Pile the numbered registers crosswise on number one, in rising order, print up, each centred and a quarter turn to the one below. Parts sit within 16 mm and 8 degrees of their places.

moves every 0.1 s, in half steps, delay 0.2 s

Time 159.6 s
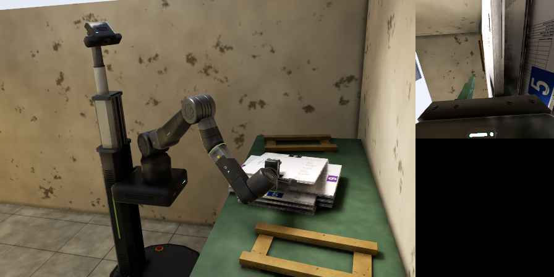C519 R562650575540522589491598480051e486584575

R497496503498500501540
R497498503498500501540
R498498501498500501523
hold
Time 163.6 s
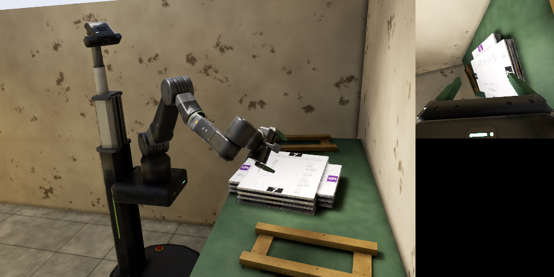C519 R555621539559559556457581460110e467566578

hold
hold
hold
hold
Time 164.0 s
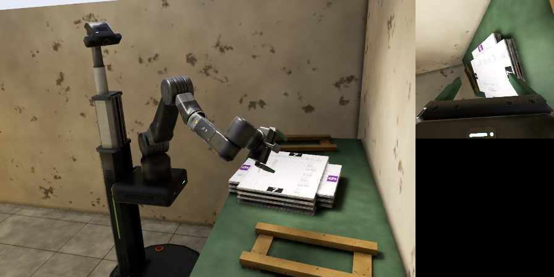C519 R555621539559559556457581460110e467566578

done
